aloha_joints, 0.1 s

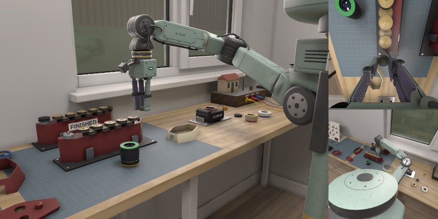R joints 8 112 -78 94 -67 100 -11, 585 342 914, -1 0 -100, 98 21 -1, 24. Torso joints 526. Base. Camera -202 725 1113, 84 -49 -24, -51 -86 0
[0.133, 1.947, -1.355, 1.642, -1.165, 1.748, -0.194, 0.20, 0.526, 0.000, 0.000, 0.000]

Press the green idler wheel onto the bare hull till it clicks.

[0.105, 1.933, -1.384, 1.598, -1.198, 1.735, -0.222, 0.00, 0.526, 0.000, 0.000, 0.000]
